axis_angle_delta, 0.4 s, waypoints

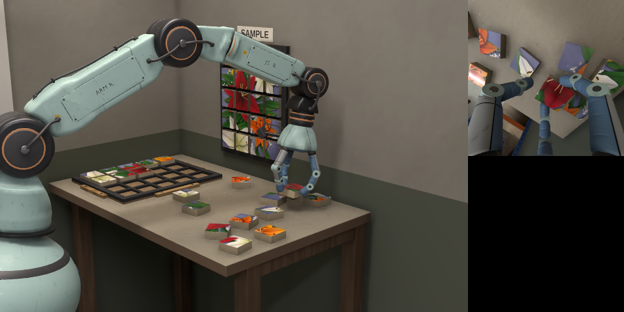R 543 -181 61, -22 1 -98, 98 2 -22, 51, tips 0 -31 146, 31 15 146, -31 15 146. Base. Camera -568 -1232 542, 64 72 -26, 75 -67 -1

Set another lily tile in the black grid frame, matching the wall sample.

position: -1.3 12.5 1.8; rotation: 0.16 -0.03 0.99 23.4; gripper: 3.6; thumb: 0.0 0.0 0.0; index: -0.6 -0.1 -0.1; middle: 0.7 -0.1 -0.1
base: 0.0 0.0 0.0
